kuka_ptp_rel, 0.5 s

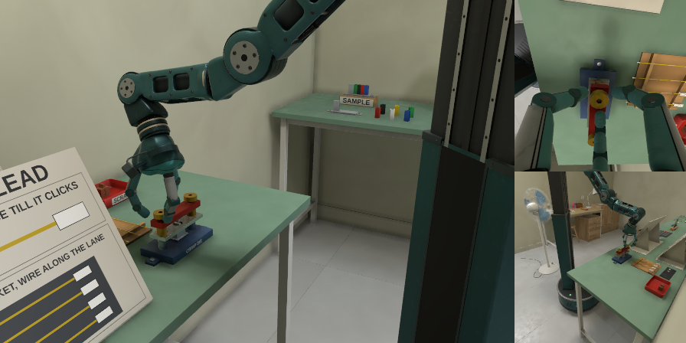R joints 43 37 42 17 -112 29, 418 -277 103, 2 -5 -100, 34 -94 6, 42, tips 0 -29 152, 25 14 152, -25 15 152. Torso joints 814. Base. Camera 512 648 514, -29 -90 -34, -95 31 1

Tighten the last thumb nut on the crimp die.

PTP_REL {A1 -6.54, A2 0.44, A3 -1.19, A4 -32.02, A5 0.95, A6 -53.55}
GRIP(41.9)
